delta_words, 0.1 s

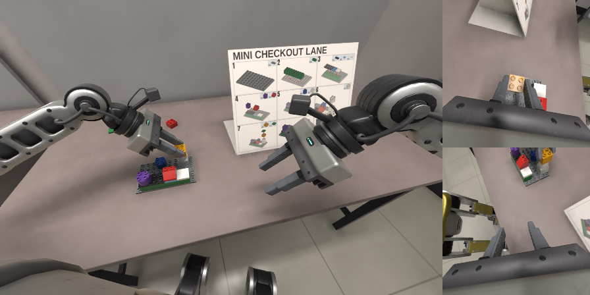R 99 266 173, -59 81 -1, -2 0 100, 48. L -121 305 294, 63 77 15, 22 0 -97, 30. Base. Camera 372, 0 72 70, 100 0 0

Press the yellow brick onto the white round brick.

R right 0 L left 1 down 11 near 2 tipnear 1 tipleft 1 close 30
